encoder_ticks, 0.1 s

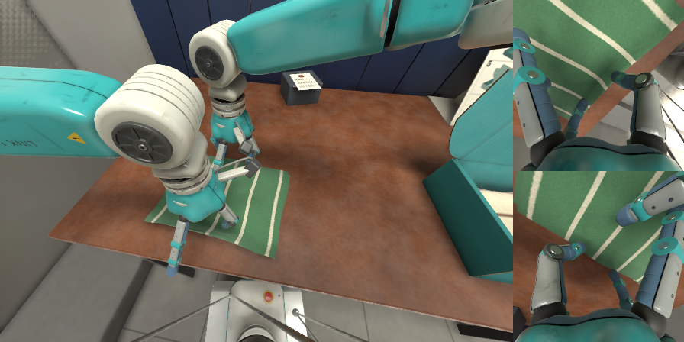R joints 68 -1 -83 53 71 -72 2, 435 50 47, 1 0 -100, 40 92 0, 50, tips 0 -32 123, 96 0 109, 0 32 123, -96 0 108. L joints 45 28 -79 111 -131 88 -23, 279 88 47, -1 1 -100, -39 -92 0, 50, tips 0 32 123, 96 0 108, 0 -32 123, -97 0 108. Torso joints 565. Base. Head 0 52. Camera 151 0 352, 61 0 -79, 0 -100 0
2823,2041,1109,2647,2851,1230,2072,50,0,-32,123,96,0,109,0,32,123,-96,0,108,2566,2367,1150,3312,558,3049,1787,50,0,32,123,96,0,108,0,-32,123,-97,0,108,565,0,0,2048,2049,2640

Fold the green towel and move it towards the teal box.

2805,2018,1103,2597,2842,1253,2048,51,0,-33,123,97,0,109,0,32,123,-96,0,109,2552,2361,1135,3283,539,3022,1776,50,0,32,123,96,0,109,0,-32,123,-97,0,108,565,0,0,2048,2048,2640
